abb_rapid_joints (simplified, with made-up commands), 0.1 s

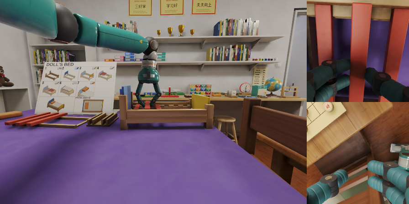R joints 135 105 -84 133 112 -91 -122, 375 -293 970, 9 0 -100, -100 0 -9, 25, tips 0 -22 145, 12 21 146, -12 21 147. L joints 108 74 -76 72 -83 91 -31, 603 378 860, -3 3 -100, 60 -80 -4, 14, tips 0 16 145, 12 -16 146, -12 -16 146. Torso joints 366. Base. Head 34 9. Camera 169 52 947, 82 56 -15, 56 -83 0
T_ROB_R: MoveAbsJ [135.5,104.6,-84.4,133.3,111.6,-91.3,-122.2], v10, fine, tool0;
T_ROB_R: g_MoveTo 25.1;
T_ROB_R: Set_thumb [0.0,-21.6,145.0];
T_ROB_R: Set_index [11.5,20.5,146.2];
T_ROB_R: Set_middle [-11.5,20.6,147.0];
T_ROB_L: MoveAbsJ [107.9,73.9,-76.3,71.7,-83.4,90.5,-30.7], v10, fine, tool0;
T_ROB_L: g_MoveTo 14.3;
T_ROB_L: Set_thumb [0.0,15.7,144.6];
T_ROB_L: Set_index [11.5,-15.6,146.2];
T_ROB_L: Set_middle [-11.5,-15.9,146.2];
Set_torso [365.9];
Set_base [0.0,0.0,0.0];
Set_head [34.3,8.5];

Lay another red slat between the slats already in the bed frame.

T_ROB_R: g_MoveTo 25.0;
T_ROB_R: Set_thumb [0.0,-21.6,145.1];
T_ROB_R: Set_index [11.5,20.3,146.2];
T_ROB_R: Set_middle [-11.5,21.0,146.8];
T_ROB_L: MoveAbsJ [107.4,73.8,-76.3,71.7,-83.5,90.0,-30.7], v30, fine, tool0;
T_ROB_L: g_MoveTo 0.0;
T_ROB_L: Set_thumb [0.0,-0.4,137.5];
T_ROB_L: Set_index [11.5,-1.7,140.8];
T_ROB_L: Set_middle [-11.5,-1.9,140.9];
Set_base [-0.1,0.0,0.0];
